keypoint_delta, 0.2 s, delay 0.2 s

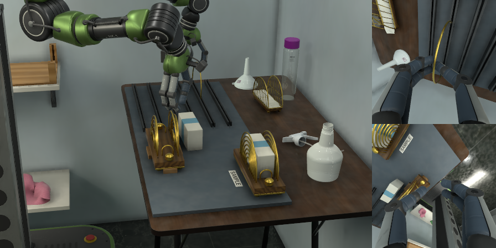R -18 625 1458, 0 100 0, -50 0 -86, 28, tips 0 -23 145, 12 22 146, -12 22 146. L 49 763 2132, 33 94 5, -93 34 -16, 0, tips 0 7 146, 12 -9 147, -12 -9 147. Base. Camera 888, 0 43 90, 100 -1 0

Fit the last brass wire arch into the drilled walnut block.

R500500500t500499500i500500500m500501500 L500487499t500494498i500504499m500504499 B500500500
